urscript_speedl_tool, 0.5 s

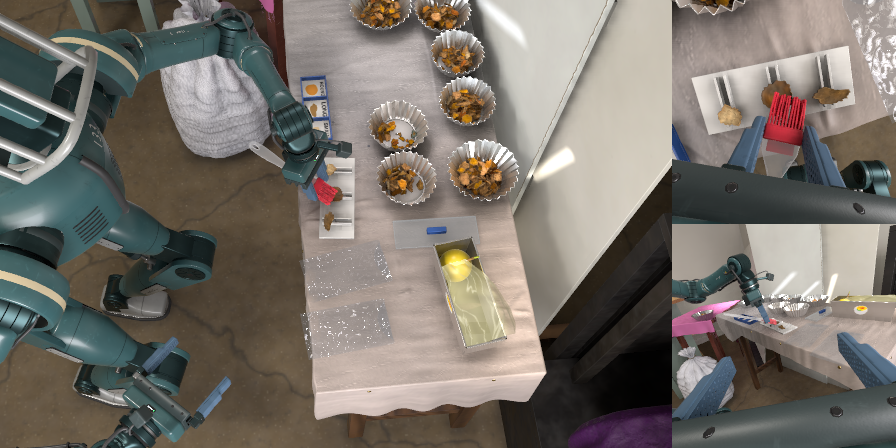R -220 1321 378, 60 7 80, 80 -7 -60, 110. L -21 1420 781, 21 97 -9, -43 0 -90, 40. Base. Camera 1471, 1 90 44, 100 -1 0

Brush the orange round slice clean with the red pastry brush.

speedl(in_tool([0.000, 0.000, 0.000, 0.00, 0.00, 0.00]), a=5) # right
rq_move(0) # right
speedl(in_tool([0.020, -0.034, 0.006, 0.00, 0.00, 0.00]), a=5) # left
rq_move(186) # left
set_base([0.000, 0.000, 0.000])
